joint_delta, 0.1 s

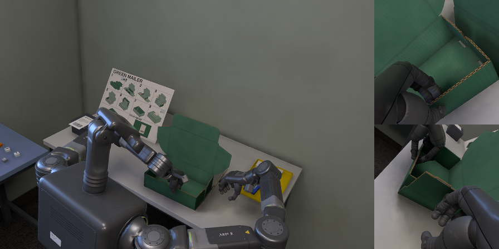R joints 103 48 -94 77 133 -70 -68, 548 -196 96, 0 13 -99, 1 99 13, 22, tips 23 31 123, 20 71 124, 4 65 121, -13 63 117, -25 52 103. L joints 97 19 -91 117 52 -97 101, 455 0 56, 1 0 -100, -100 -8 -1, 0, tips 15 -39 123, 23 -51 124, 5 -50 124, -10 -43 55, -22 -42 51. Torso joints 190. Base. Camera -412 -587 1016, 72 47 -52, 60 -80 10

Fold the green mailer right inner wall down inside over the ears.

R504498502497500496503516t492483501i500488497m500514504r500515504l498526506 L495500495497499504499500t502475488i497513494m500511493r500500500l500500500 B500500500
